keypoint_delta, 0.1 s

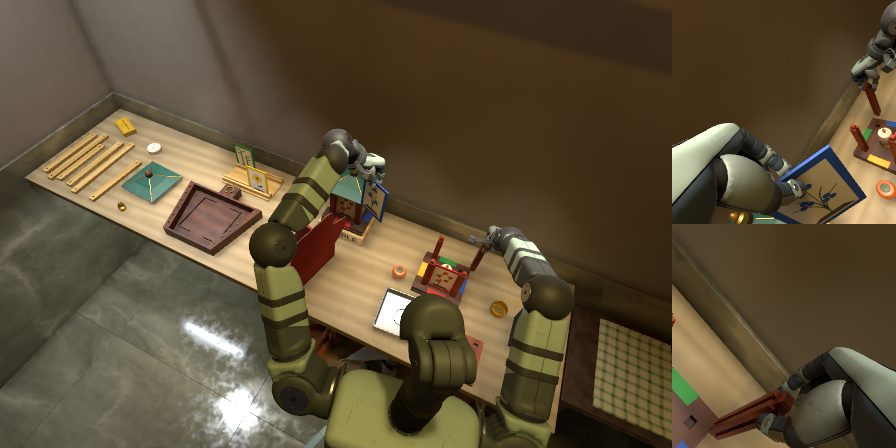R 498 1018 710, -7 100 2, 38 0 92, 7, tips 13 24 104, 13 52 105, 6 37 59, -8 35 52. L 131 774 732, 17 98 -14, -72 2 -69, 0, tips 12 -33 104, 14 -46 105, 6 -36 59, -8 -34 53. Base. Camera 1204, 3 79 61, 100 -3 0

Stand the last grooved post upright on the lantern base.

R467495507511500503508500488t500503499i500498499m500500500r500500500 L500500500499500500499500500t501497499i500502500m500500500r500500501 B500500500
